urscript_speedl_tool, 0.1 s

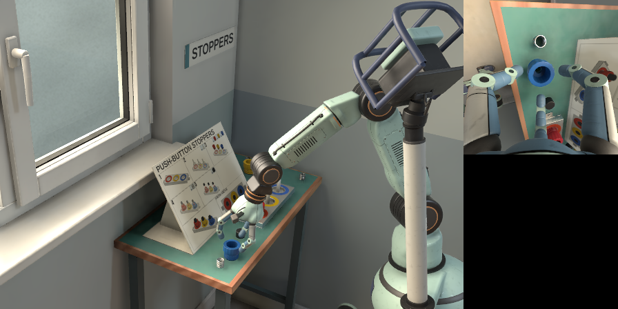R 60 932 1316, -28 96 1, -48 -15 87, 66, tips 0 -41 147, 36 21 147, -35 21 147. Base. Camera 997, 2 44 90, 100 -5 0

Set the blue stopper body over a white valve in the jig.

speedl(in_tool([0.001, -0.002, 0.074, 0.00, 0.00, 0.00]), a=5)
rq_move(139)
set_thumb([0.000, 0.026, 0.000])
set_index([-0.022, -0.011, 0.000])
set_middle([0.014, -0.009, -0.001])
set_base([0.000, 0.000, 0.00])
